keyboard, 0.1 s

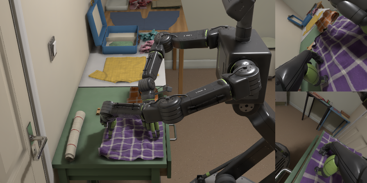R 53 1033 1423, 13 99 -2, -2 -2 -100, 45, tips 15 16 124, 24 77 125, 6 76 124, -9 40 66, -21 39 59. L -161 1033 1429, -14 99 3, 0 3 -100, 46, tips 15 -16 124, 23 -77 125, 7 -77 125, -10 -40 66, -22 -39 59. Base. Camera 1828, -2 50 87, 100 3 0

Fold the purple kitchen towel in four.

R> a1 x1 thumb 0 1 0 L> x1
